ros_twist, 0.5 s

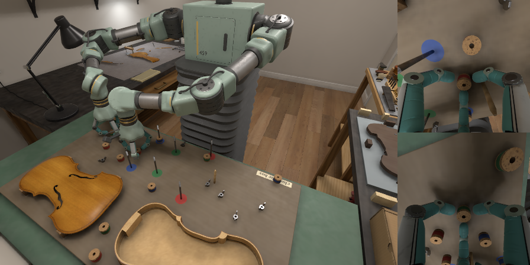R 429 -335 845, 0 0 -100, -69 72 0, 37, tips 0 -26 133, 23 13 132, -23 14 132. L 469 -151 845, 0 0 -100, 17 -99 0, 36, tips 0 26 132, 23 -13 133, -23 -13 133. Base. Camera 848 338 1392, -69 -38 -62, -48 88 0

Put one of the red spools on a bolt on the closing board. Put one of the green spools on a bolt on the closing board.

right_twist: {linear: {x: 0.000, y: 0.001, z: -0.001}, angular: {x: 0.00, y: 0.00, z: 0.00}}
right_gripper: {position: 0.006}
right_thumb: {thumb_x: 0.000, thumb_y: 0.009, thumb_z: -0.006}
right_index: {index_x: -0.016, index_y: -0.008, index_z: -0.010}
right_middle: {middle_x: 0.016, middle_y: -0.008, middle_z: -0.010}
left_twist: {linear: {x: 0.000, y: 0.000, z: -0.001}, angular: {x: 0.00, y: 0.00, z: 0.00}}
left_gripper: {position: 0.018}
left_thumb: {thumb_x: 0.000, thumb_y: -0.001, thumb_z: -0.003}
left_index: {index_x: -0.011, index_y: 0.007, index_z: -0.007}
left_middle: {middle_x: 0.011, middle_y: 0.006, middle_z: -0.006}
cmd_vel: {linear: {x: 0.000, y: 0.000}, angular: {z: 0.000}}
